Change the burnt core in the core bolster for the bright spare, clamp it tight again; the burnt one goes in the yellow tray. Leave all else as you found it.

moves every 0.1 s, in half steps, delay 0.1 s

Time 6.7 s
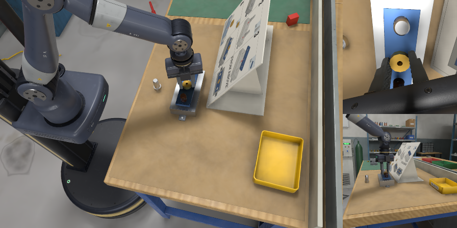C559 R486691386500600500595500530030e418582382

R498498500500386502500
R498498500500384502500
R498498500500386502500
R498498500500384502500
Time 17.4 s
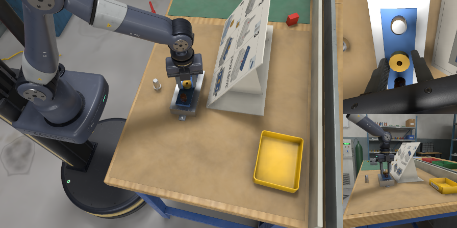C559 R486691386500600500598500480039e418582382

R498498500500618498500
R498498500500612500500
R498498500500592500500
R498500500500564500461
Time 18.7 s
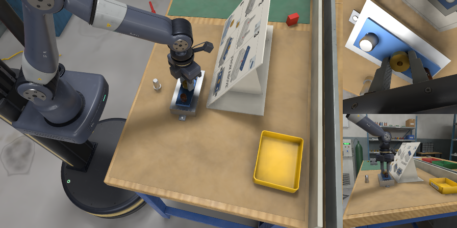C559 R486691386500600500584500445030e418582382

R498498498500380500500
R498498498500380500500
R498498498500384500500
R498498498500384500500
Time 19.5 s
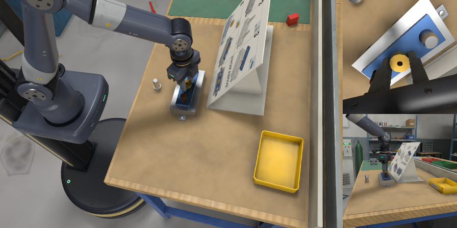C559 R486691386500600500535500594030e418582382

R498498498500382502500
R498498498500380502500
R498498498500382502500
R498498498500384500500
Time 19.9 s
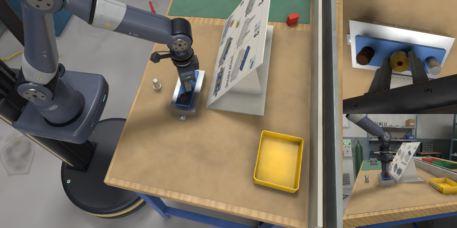C559 R486691386500600500448500585030e418582382

R498498498500382500500
R498498498500382500500
R498498498500382500500
R498498498500384502500
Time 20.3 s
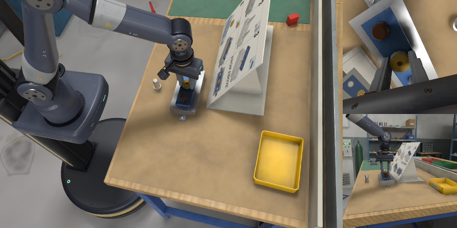C559 R486691386500600500403500524030e418582382

R498498498500384502500
R498498498500380502500
R498498498500382502500
R498498498500388502500
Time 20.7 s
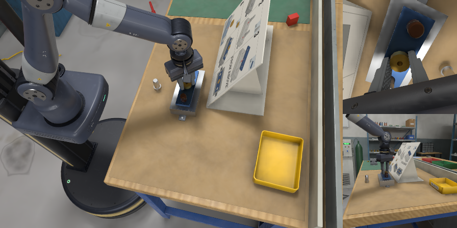C559 R486691386500600500421500439030e418582382

R498498498500410502500
R498498498500434502510
R498498498500466500509
hold
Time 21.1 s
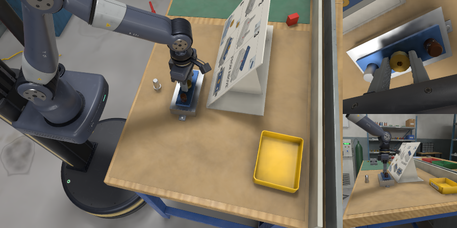C559 R486691386500600500469500405040e418582382

hold
hold
hold
R498498500500550500500
R498498500500600500500
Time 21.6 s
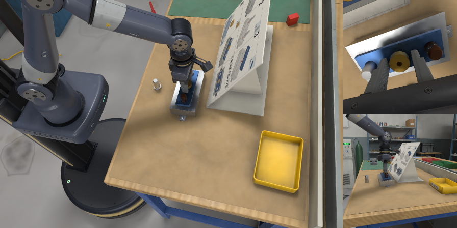C559 R486691386500600500457500410039e418582382

R498498500500614500500
R498500500500616500500
R498500498500618500500
R498498498500618500500
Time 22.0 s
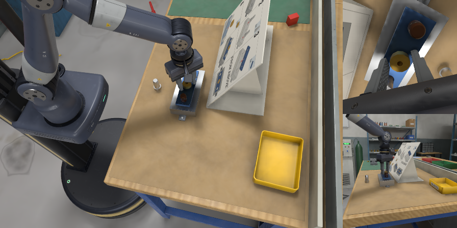C559 R486691386500600500401500487039e418582382

R498498500500620500500
R498498500500620500500
R498500500500616500500
R498498498500618500500
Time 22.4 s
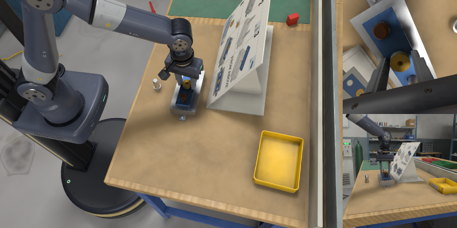C559 R486691386500600500421500561039e418582382

R498498500500616500500
R498498500500616500500
R498500500500618500500
R498500498500620500500
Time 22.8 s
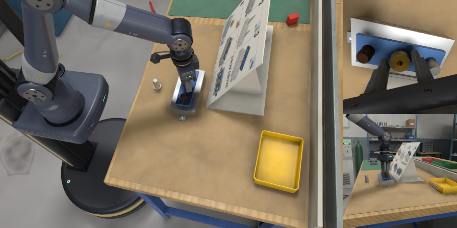C559 R486691386500600500498500600039e418582382

R498498498500618500500
R498498500500616500500
R498498500500618500500
R498498500500618500500
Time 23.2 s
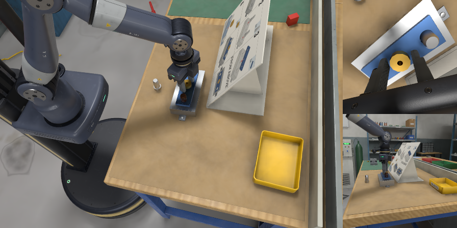C559 R486691386500600500577500563039e418582382

R498498498498616500500
R498500498498616500500
R498500500500616500500
R498498500500618498500
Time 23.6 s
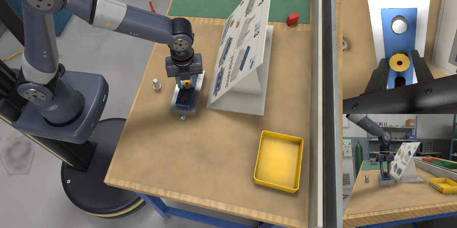C559 R486691386499600500595501469039e418582382

R498498500500620498500
R498498500500614500500
R500498498500590500500
R500500498500564500461
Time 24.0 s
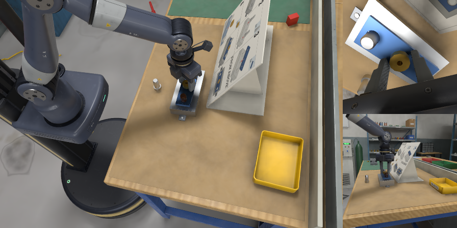C559 R486691386500600500553500415039e418582382

R498500500500534500500
hold
R498498498
hold
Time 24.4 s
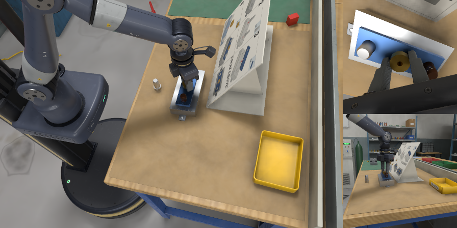C559 R486691387500600501540501408031e418582382

hold
R498498498498450500500
R498498498500402500500
R498498498500384500500
R498498498500384498500
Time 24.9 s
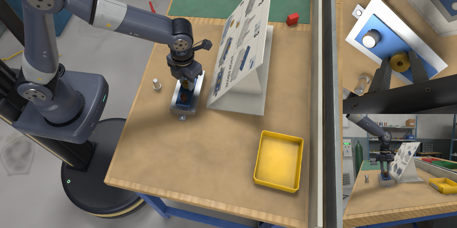C559 R486691387499600500584500446031e418582382

R498498498500382500500
R498498498500382500500
R498498498500384500500
R498498498500382500500
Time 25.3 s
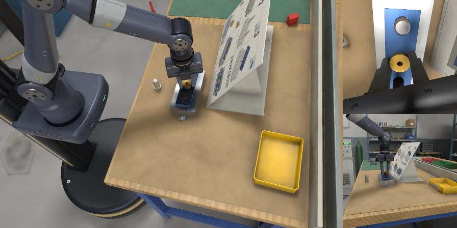C559 R486691387500600500595500532031e418582382

R498498498502384500500
R498498498500382500500
R498498498500382500500
R498498498500382500500
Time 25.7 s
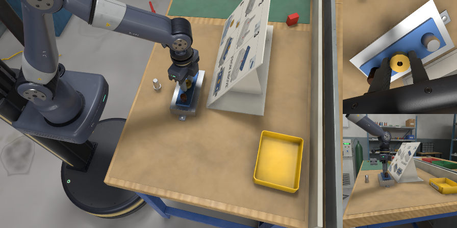C559 R485691386500600500535500594031e418582382

R498498498500382500500
R498498498500382500500
R498498498500382500500
R498498498500384502500
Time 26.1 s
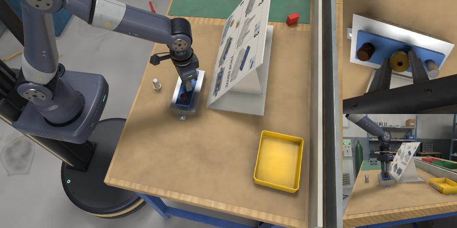C559 R486691386500600500439500579031e418581382

R498498498500382502500
R498498498500384500500
R498498498500384500500
R498498498500380502500
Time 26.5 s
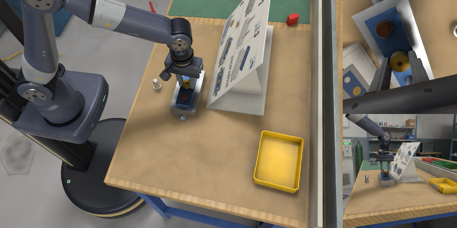C559 R486691386500600500401500513031e418581382

R498498498500382502500
R498498498500382502500
R498498498500382502500
R498498498500386502500
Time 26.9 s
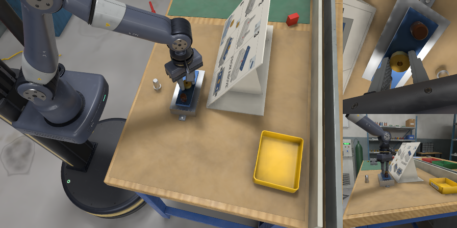C559 R486691386500600500428500431031e418581382

R498498498500410502500
R498498498500436502510
R498498498500466500508
hold
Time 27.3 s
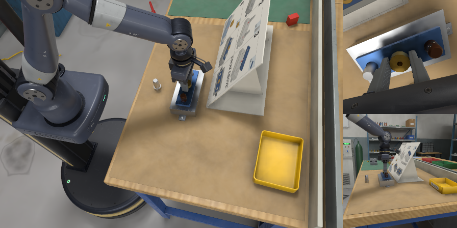C559 R486690386500600500471500404039e418582382

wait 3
R498498500
hold
R498498502
hold
hold
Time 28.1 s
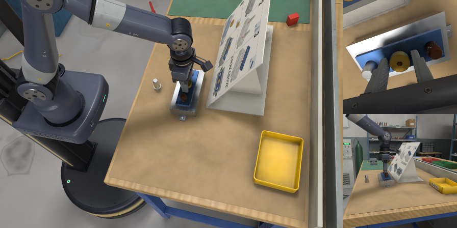C559 R486690387500600500471500404039e418581382

hold
R498498498500548500500
R498498498500598500500
R498498500500618500500
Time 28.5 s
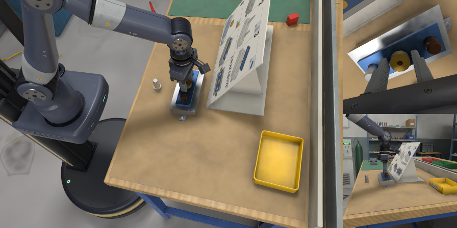C559 R486690386500600500439500421039e418581382

R498500500500618500500
R498500500500616500500
R498498498500618500500
R498498500500618500500
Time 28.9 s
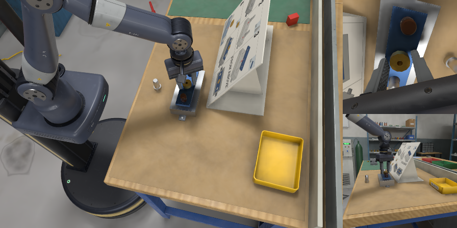C559 R486690387500600500400500498039e418581382

R498498500500618500500
R498500500500618500500
R498500498500620500500
R498498498500618500500
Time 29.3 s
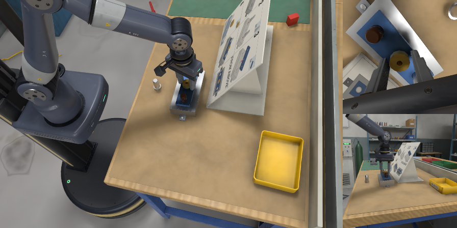C559 R486690386500600500446500584039e418581382

R498498500500618500500
R498498500500616500500
R498498500500618500500
R498498498500618500500
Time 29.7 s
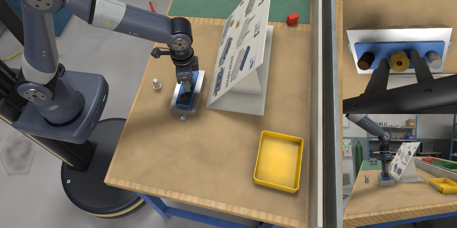C559 R486690387500600500520500598039e418581382

R498500500500618500500
R498500500500616500500
R498498500500618500500
R498498498500618500500
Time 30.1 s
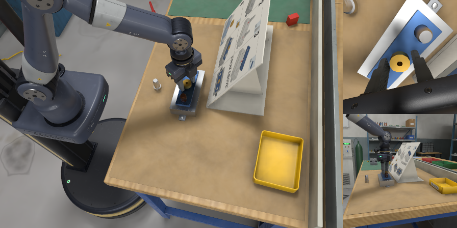C559 R485690387500600500589500546039e418582382

R498498498498618500500
R498498500498616500500
R498498500500618498500
R498500500500616498500
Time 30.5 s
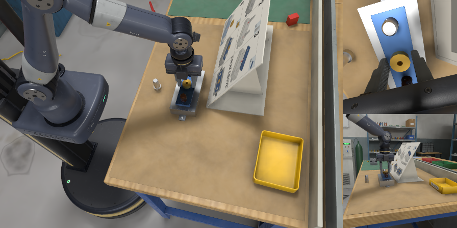C559 R486690387500600500591500459039e418581382

R498500500500614500500
R498498500500590500500
R498498498500564500461
R498498498500534500500
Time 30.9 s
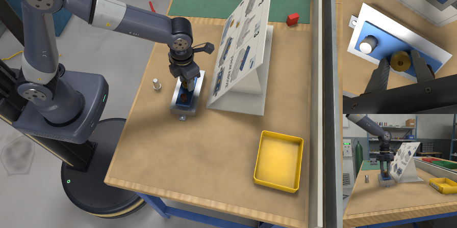C559 R485690386500600500541500409032e418582382

hold
hold
hold
hold
R498498500500450500500
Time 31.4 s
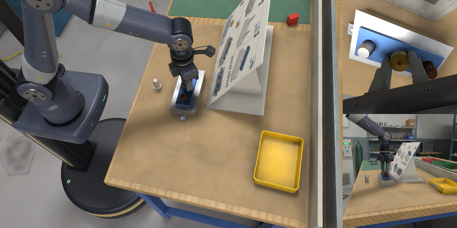C559 R486690386500600500544500410030e418582382

R498498500500400500500
R498498500500382500500
R498498500500382500500
R498498500500382500500
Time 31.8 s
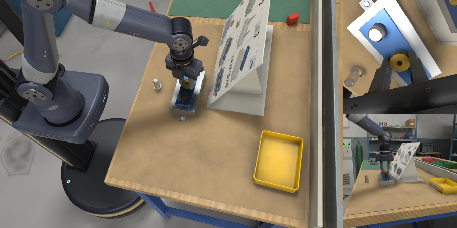C559 R486690386500600500594500466030e418582382

R498498500502384500500
R498498500502382500500
R498498500500384500500
R498498500500384500500
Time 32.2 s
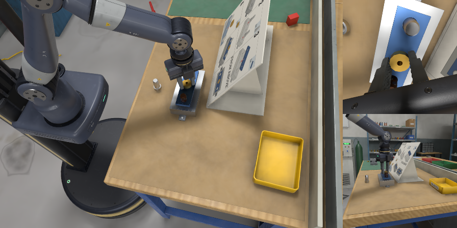C559 R486690386500600500586500551030e417581382

R498498500502380500500
R498498500502382502500
R498498500500382502500
R498498500500382500500
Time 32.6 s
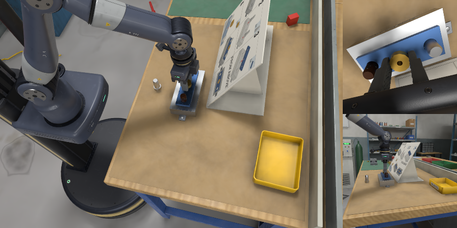C559 R486690386500600500501500600030e417581382

R498498500500384500500
R498498500500382502500
R498498500500382502500
R498498500500382500500
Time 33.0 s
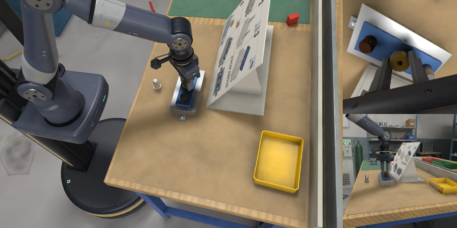C559 R486690387500600500423500564030e417581382

R498498500500380500500
R498498500500382502500
R498498500500384502500
R498498500500382502500
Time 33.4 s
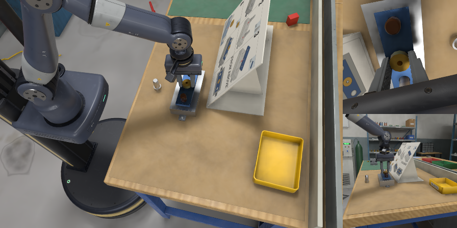C559 R486690387500600500402500481030e417581382

R498498500500380502500
R498498500500380502500
R498498500500388502500
R498498500500408502500
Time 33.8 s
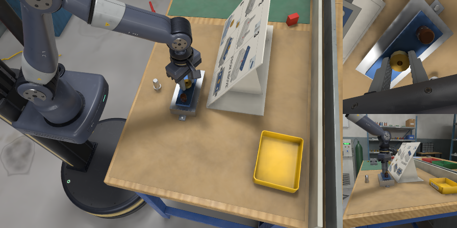C559 R486690386501600500444500417030e417581382

R498498500500438502510
R498498500500466502509
hold
hold
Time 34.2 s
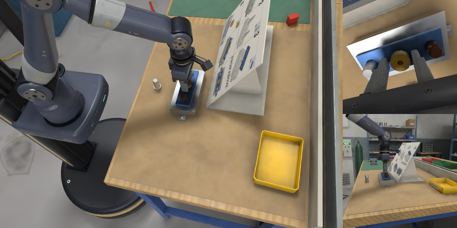C559 R486690387500600500472500404039e417581382

hold
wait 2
R498500498500550500500
R498500498500598500500
R498498500500614498500
